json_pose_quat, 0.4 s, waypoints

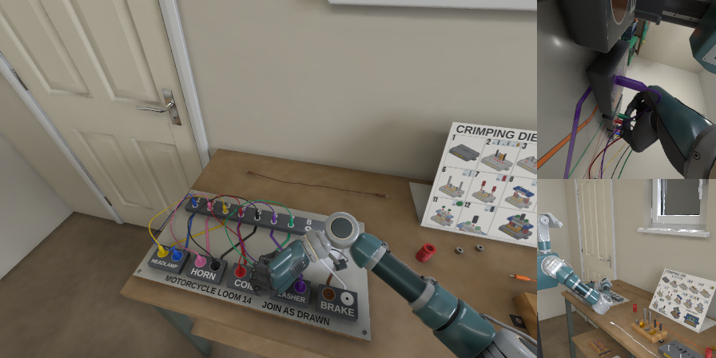R 356 113 905, 9 88 -46, -99 11 1, 0, tips 17 38 106, 18 55 109, 7 45 63, -10 43 56, -22 42 51. Base. Camera 132 18 1430, 70 18 -69, 24 -97 0
{"arm": {"position": [0.356, 0.113, 0.905], "rotation": [0.384, -0.567, 0.638, 0.351], "gripper": 0.000, "thumb": [0.017, 0.038, 0.106], "index": [0.018, 0.055, 0.109], "middle": [0.007, 0.045, 0.063], "ring": [-0.010, 0.043, 0.056], "little": [-0.022, 0.042, 0.051]}, "base": [0.000, 0.000, 0.000]}

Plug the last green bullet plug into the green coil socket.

{"arm": {"position": [0.358, 0.111, 0.892], "rotation": [0.377, -0.565, 0.642, 0.355], "thumb": [0.022, 0.065, 0.084], "index": [0.026, 0.028, 0.085], "middle": [0.007, 0.044, 0.063]}, "base": [0.000, 0.000, -0.001]}
